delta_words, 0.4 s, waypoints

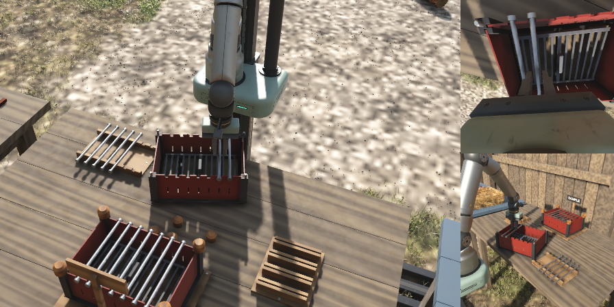R 2 1051 1135, 0 100 0, -100 0 0, 20. Base. Camera 1189, 2 68 73, 100 -3 0

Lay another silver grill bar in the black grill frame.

R left 51 up 24 away 16 cw 3 open 4 B500500500
